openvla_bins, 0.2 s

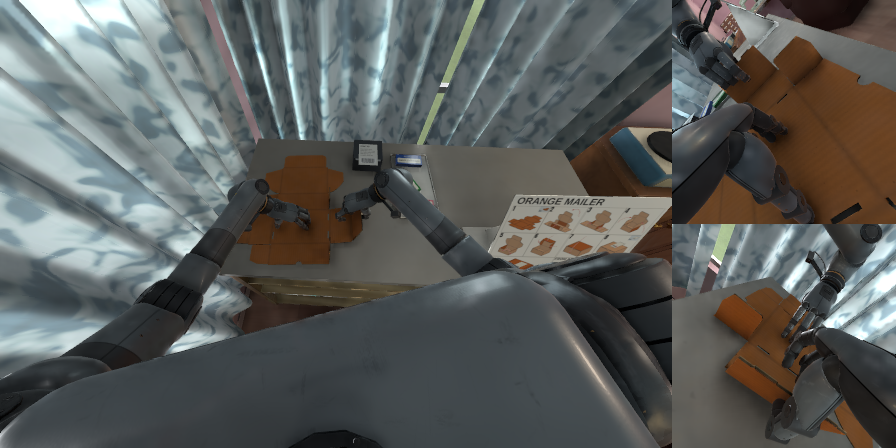R 54 -20 799, -11 47 87, -99 -3 -11, 25, tips 17 17 107, 27 75 109, 6 44 76, -13 40 67. L -162 5 830, 3 39 92, -100 2 2, 94, tips 17 10 123, 28 -100 126, 6 -101 124, -18 -102 121. Base. Head -14 62. Camera 1529, 0 -47 -88

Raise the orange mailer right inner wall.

111 120 113 128 128 128 67 128 128 128 128 128 128 128 128 128 128 128 128 128 128 128 128 128 128 210 128 128 128 128 128 128 128 128 128 128 128 128 128 128 128 128 128
